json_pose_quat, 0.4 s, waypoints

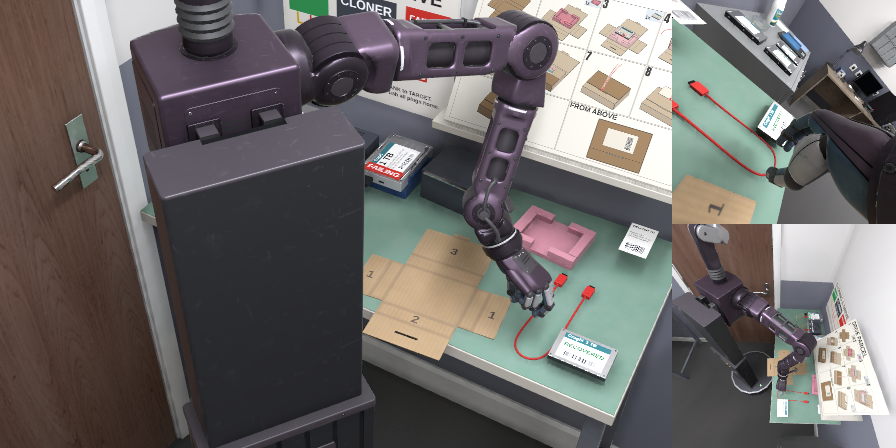R -62 -467 87, 0 0 -100, -86 -50 0, 30, tips 13 18 104, 20 60 105, 5 61 106, -8 34 56, -18 33 50. Base. Camera -843 207 1138, 69 -29 -66, -40 -92 -1
{"arm": {"position": [-0.062, -0.467, 0.087], "rotation": [0.000, -0.867, 0.498, 0.002], "gripper": 0.030, "thumb": [0.013, 0.018, 0.104], "index": [0.020, 0.060, 0.105], "middle": [0.005, 0.061, 0.106], "ring": [-0.008, 0.034, 0.056], "little": [-0.018, 0.033, 0.050]}, "base": [0.000, 0.000, 0.000]}

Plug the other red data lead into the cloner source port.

{"arm": {"position": [0.008, -0.580, 0.044], "rotation": [0.000, -0.869, 0.496, 0.002], "ring": [-0.008, 0.034, 0.055], "little": [-0.017, 0.033, 0.050]}}
